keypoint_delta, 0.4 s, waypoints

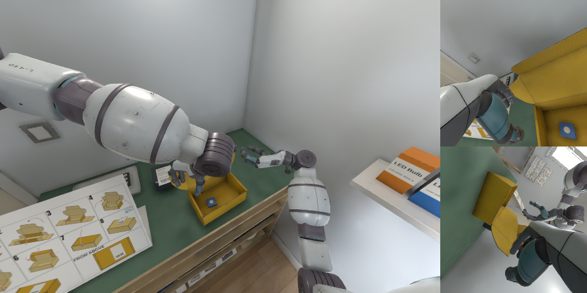R 135 469 563, -66 -1 75, -75 -7 -66, 32, tips 21 31 153, 30 84 154, 6 84 154. L -115 448 334, -10 99 -5, 82 5 -57, 60, tips 21 -18 153, 30 -98 155, 6 -98 154. Base. Camera 1530, 0 62 78, 100 0 0

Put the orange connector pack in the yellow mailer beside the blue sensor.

R499499501498500497504501503t500500500i500500500 L408454507511502515480495469t500500500i500500500m500500500 B500500500
